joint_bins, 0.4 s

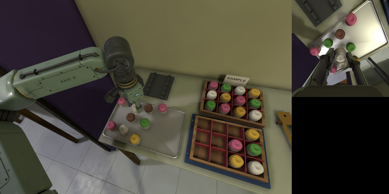R joints -66 104 76 122 -109 -95 -22, 616 20 122, 0 1 -100, -58 -81 -1, 37. Torso joints 617. Base. Camera 381 -157 584, 50 27 -82, 31 -94 -12

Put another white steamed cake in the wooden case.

182 138 137 117 125 137 96 78 127 128 128 128
